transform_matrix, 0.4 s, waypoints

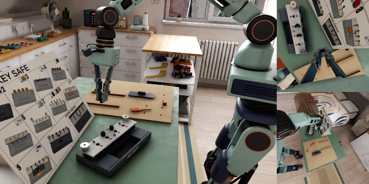R 525 321 118, 1 13 -99, 100 0 1, 13. Base. Camera 120 995 476, 33 -86 -40, -92 -38 5
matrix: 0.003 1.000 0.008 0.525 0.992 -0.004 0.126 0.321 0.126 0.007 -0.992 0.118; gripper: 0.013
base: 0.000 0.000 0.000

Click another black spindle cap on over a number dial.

matrix: 0.135 0.990 0.034 0.462 0.981 -0.138 0.134 0.468 0.137 0.015 -0.990 0.118; gripper: 0.007
